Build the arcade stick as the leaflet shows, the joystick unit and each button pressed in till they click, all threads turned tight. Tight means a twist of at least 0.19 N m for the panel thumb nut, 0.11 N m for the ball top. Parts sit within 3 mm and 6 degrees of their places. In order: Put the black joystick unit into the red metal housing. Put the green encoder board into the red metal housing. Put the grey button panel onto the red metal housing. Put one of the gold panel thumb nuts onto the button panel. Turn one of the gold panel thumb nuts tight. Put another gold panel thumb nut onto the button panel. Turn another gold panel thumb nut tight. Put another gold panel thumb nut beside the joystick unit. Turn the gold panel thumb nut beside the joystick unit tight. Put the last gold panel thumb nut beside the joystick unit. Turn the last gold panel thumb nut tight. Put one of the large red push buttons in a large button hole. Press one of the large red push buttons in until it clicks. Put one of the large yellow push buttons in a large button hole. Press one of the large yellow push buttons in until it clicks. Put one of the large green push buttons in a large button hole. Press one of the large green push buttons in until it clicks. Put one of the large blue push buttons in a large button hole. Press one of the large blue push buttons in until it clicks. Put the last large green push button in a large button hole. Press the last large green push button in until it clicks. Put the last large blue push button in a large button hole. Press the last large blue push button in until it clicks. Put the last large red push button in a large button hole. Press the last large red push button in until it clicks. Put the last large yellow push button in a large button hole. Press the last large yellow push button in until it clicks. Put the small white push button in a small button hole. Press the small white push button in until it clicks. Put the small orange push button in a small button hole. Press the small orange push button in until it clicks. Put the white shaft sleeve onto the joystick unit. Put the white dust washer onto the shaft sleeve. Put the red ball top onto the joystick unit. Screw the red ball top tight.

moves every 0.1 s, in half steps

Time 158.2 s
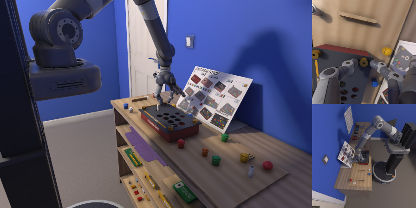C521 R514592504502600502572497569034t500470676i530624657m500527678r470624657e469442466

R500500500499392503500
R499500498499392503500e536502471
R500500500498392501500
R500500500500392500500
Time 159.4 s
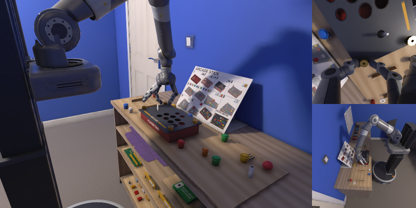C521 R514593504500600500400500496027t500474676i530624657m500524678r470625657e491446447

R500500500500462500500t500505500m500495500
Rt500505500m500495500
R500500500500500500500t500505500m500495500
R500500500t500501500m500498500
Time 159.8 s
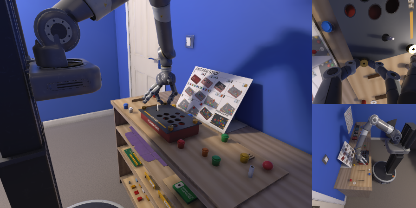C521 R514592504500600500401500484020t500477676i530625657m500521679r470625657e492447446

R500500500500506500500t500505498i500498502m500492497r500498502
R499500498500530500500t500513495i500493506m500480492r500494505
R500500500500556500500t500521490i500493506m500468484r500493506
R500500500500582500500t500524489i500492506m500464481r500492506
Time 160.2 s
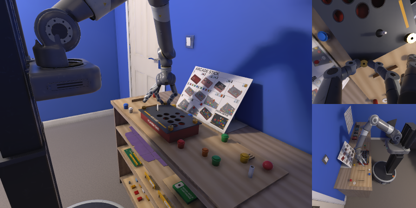C521 R514593504500600500401500515017t500479675i530618662m500519677r470619662e491446448

R500500500500600500500t500525489i500492506m500463481r500492506
R500498500500608500500i500492506r500492506
R500498500500610500500i500492505r500492505
R500500500499608498500i500492505r500492505
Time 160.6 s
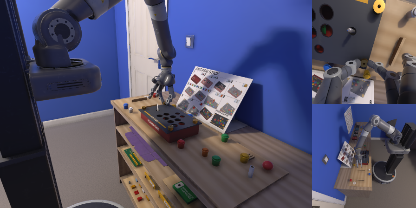C521 R514593504500600500445500583016t500479675i530608669m500519677r470609669e485444453

R500500500497608499500i500492505r500492505e462494537
R500498500500608500500i500492505r500492505
R500500500500608500500r500493504
R502500499500608500500
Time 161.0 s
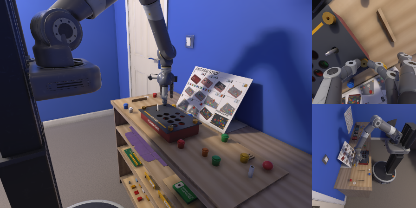C521 R514593504500600500525500597016t500479675i530600674m500519677r470600674e477443460

R502500499500608500500
R502500499499608498500
R502500499498608501500r500498501
R502500499498608501500
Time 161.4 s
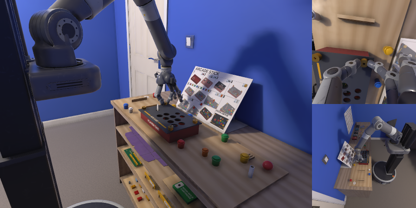C521 R514593504499600500589500546016t500479675i530599675m500519677r470598675e470444467

R501500497500608500500
R501500497499608498500
R501500497499608498500e453514535
R501500497500608500500
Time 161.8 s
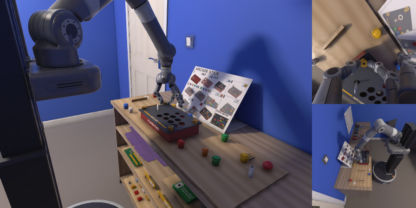C521 R514593504500600500593500464016t500479675i530599675m500519677r470597676e461446474

R501500497500608500500
R500500496498608501500
R501500497498606501500
R499500498500590500500
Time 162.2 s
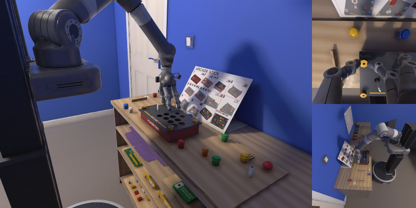C521 R514593504500600500538500408016t500479675i530599675m500519677r470597676e452450480

R498500497499568498500t500519492m500472487
R499500498499538498500t500506498m500490497
R499500498500514500500t500499500m500501500
Rt500498500m500502500
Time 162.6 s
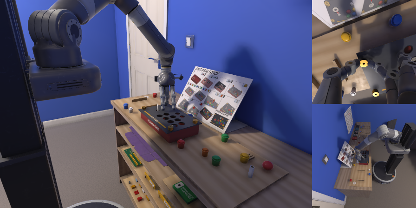C521 R514593504500600500513500401020t500477676i530599675m500520678r470597676e448453483

R501500497500496500500t500497500m500503500
R499500498500472500500t500497500m500504500
R499500498500442500500t500494500i500512492m500506500r500513492
R502500499500416500500i500515491r500517490
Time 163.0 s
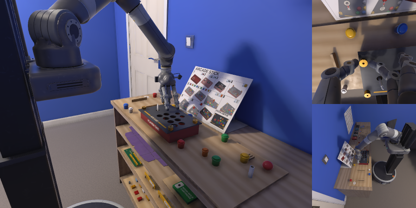C521 R514593504500600500543500410030t500472676i530605671m500525678r470604672e451451481

R500498500500398500500t500497500i500516490r500516490
R499496503500390500500i500513490r500515489
R500498500501388502500i500507494m500501500r500511491
R500498500501390502500i500508493r500508493
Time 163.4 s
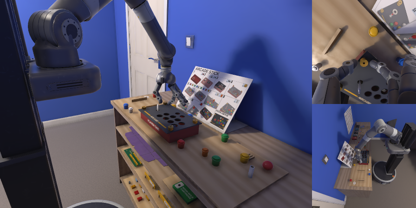C521 R514592504500600500596500472033t500470676i530617663m500527678r470622660e460446474

R502498499500390500500i500509492
R501498502500390500500r500502498
R498500501498390501500i500504496
R500500500498390501500
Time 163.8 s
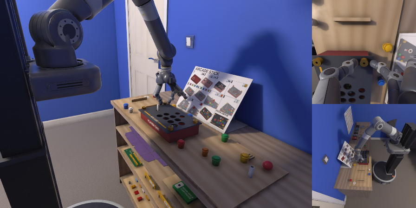C521 R514592504500600500584500555034t500470676i530623659m500527678r470624657e468444468

R500500500501390502500i500503498
R500500500501390502500i500504496
R502500499500390500500i500502498e529500475
R500500500500390500500
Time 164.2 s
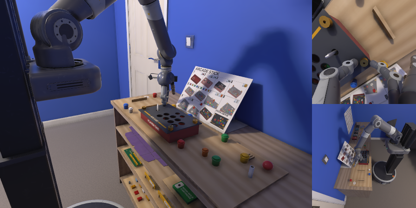C521 R514592504500600500513500599034t500470676i530625657m500527678r470624657e476443461

R498500501500390500500
R500502500501390502500
R502502499501394502500t500504500m500496500
R502500499500410500500t500505500m500495500
